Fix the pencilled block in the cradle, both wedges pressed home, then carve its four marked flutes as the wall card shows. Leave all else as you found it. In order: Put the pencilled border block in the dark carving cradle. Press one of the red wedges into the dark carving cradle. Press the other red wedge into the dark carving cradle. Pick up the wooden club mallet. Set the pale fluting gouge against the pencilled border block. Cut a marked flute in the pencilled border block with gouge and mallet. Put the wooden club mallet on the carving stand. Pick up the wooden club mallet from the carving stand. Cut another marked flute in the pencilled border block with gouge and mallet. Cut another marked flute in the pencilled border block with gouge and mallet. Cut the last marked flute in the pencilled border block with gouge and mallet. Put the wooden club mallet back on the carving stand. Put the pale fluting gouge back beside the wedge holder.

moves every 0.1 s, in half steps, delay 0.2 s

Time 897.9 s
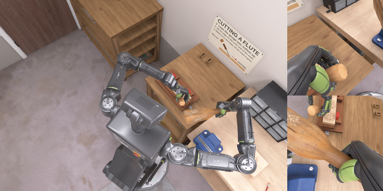C565 R603804356491590456476540588000t514548620i522549625m504544622r488547622l473548608e612765282 L555826388500589455406485470029t495476621i522434625m505429626r488426622l473433609e462771434

hold
L497492499500496500500
L499488498499492503500
L498488496497490504500t510467490l501503499
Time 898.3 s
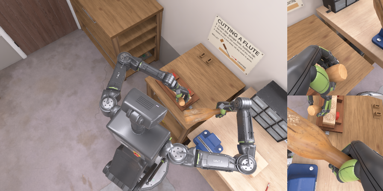C565 R603804356491590457476540588000t514548620i522549625m504544622r488547622l473548608e612765282 L555826388500589455406485470029t494476621i522434624m505430626r488426622l473433609e462771434

L498492496497490504500
L496498497
L496504497500498500500i499514495
hold
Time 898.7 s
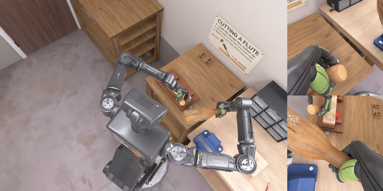C565 R603804356491590456476540588000t514548620i522549625m504544622r488547622l473548608e612765282 L555825387501589454408482464028t492476620i522436624m505430625r488426622l473433609e463770434

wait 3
Rt507534477i496468480
L496500502
L497500506
hold
